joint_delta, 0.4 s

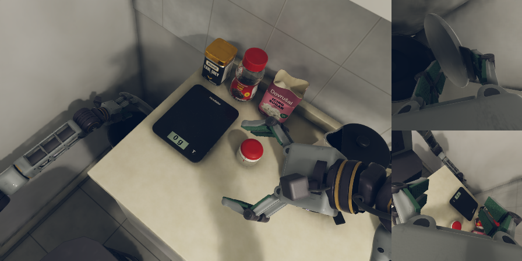R joints 111 39 -62 75 -44 97 -61, 518 -107 1196, -9 76 -65, 87 38 32, 112. L joints 11 37 -7 89 -148 38 97, 723 446 567, 84 -1 -54, 54 0 84, 68. Torso joints 76. Camera 321 -118 1607, 42 22 -88, 62 -78 10

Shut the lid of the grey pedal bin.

R499500500501500499500500 L347517544572499431507500
